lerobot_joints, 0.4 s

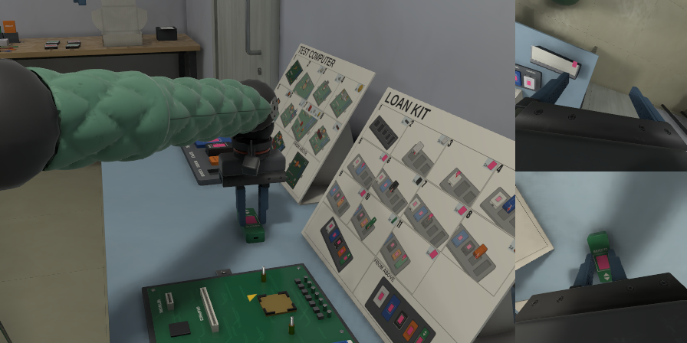R joints 116 68 -122 114 -85 78 145, 678 -423 32, 0 0 -100, -98 20 0, 26. L joints 7 115 14 116 122 -96 29, 532 518 358, 0 0 -100, 0 100 0, 110. Torso joints 503. Camera 323 -1234 466, 38 85 -36, 91 -41 0
{"right_j1.pos": 116.0, "right_j2.pos": 67.9, "right_j3.pos": -122.3, "right_j4.pos": 114.2, "right_j5.pos": -84.8, "right_j6.pos": 78.4, "right_j7.pos": 144.7, "right_grip.pos": 24, "left_j1.pos": 7.1, "left_j2.pos": 115.1, "left_j3.pos": 13.5, "left_j4.pos": 115.6, "left_j5.pos": 121.6, "left_j6.pos": -96.4, "left_j7.pos": 28.9, "left_grip.pos": 100, "t1.pos": 503.4}

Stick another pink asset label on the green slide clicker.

{"right_j1.pos": 115.8, "right_j2.pos": 66.7, "right_j3.pos": -121.7, "right_j4.pos": 114.5, "right_j5.pos": -84.5, "right_j6.pos": 78.4, "right_j7.pos": 146.0, "right_grip.pos": 24, "left_j1.pos": 7.1, "left_j2.pos": 115.1, "left_j3.pos": 13.5, "left_j4.pos": 115.6, "left_j5.pos": 121.6, "left_j6.pos": -96.4, "left_j7.pos": 28.9, "left_grip.pos": 100, "t1.pos": 503.4}
